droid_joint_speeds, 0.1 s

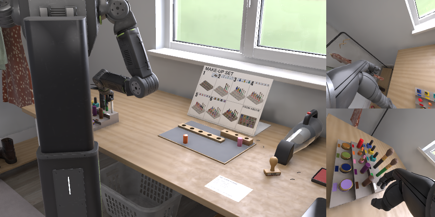R joints -16 21 -34 114 -22 -65 53, 351 -135 881, 0 1 -100, 99 -13 0, 32, tips 13 17 105, 20 62 105, 6 62 105, -8 34 55, -18 33 49. L joints 131 25 -112 102 88 -69 77, 545 31 1351, 0 0 -100, -100 0 0, 81, tips 13 10 103, 18 -89 104, 3 -90 105, -11 -90 102, -24 -88 86. Torso joints 918. Base. Camera -1330 -223 1511, 92 -12 -36, -13 -99 0

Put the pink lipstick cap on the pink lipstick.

[-0.65, 0.18, 0.42, 0.21, -0.24, 0.11, 0.63, 0.58, 0.000, 0.000, 0.000, 0.000, 0.000, 0.000, 0.000, 0.000, 0.000, 0.000, 0.000, 0.000, 0.000, 0.000, 0.000, 0.00, 0.00, 0.00, -0.01, 0.00, 0.00, -0.01, 0.00, 0.000, 0.000, 0.000, 0.000, 0.000, 0.000, 0.000, 0.000, 0.000, 0.000, 0.000, 0.000, 0.000, 0.000, 0.000, -0.002, 0.000, 0.000, 0.00]
